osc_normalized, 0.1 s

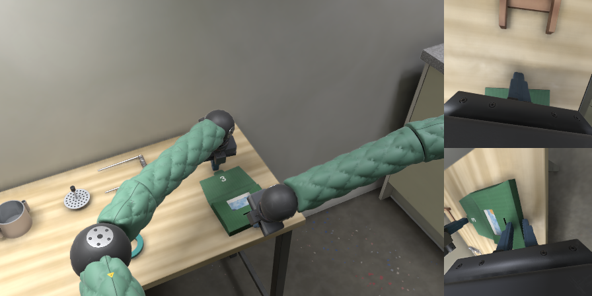R 683 -217 24, 48 -2 -87, -87 5 -48, 20. L 930 -227 14, 20 -2 -98, -23 -97 -3, 0. Base. Camera 84 209 1005, 63 -35 -69, -50 -86 -3

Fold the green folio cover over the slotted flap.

[0.000, 0.000, 0.000, 0.000, 0.000, 0.000, 0.64, 0.000, 0.000, 0.000, 0.000, 0.000, 0.000, 1.00, 0.000, 0.000, 0.000]
